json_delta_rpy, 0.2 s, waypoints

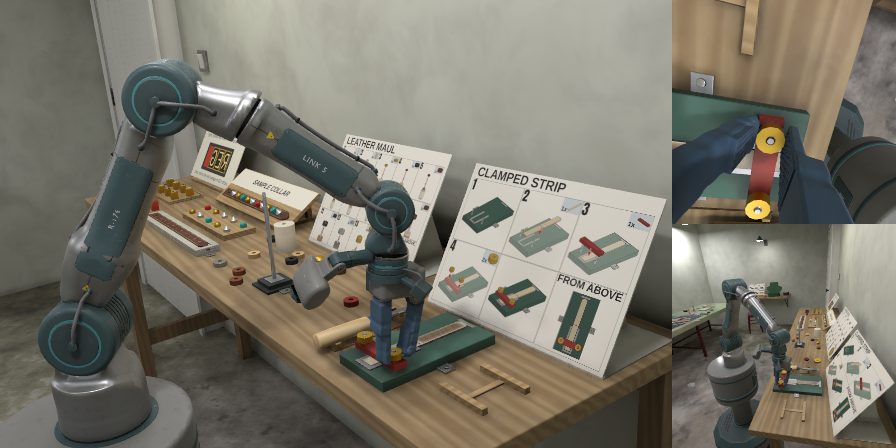R 365 -355 871, -10 3 -100, -95 31 10, 27. Camera -395 -1073 1434, 65 69 -30, 71 -70 -9

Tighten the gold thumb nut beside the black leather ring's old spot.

{"arm": {"position": {"x": 2.7, "y": 4.3, "z": 0.5}, "rotation": {"roll": 0.5, "pitch": 0.0, "yaw": -28.0}, "grip": 0.17}}
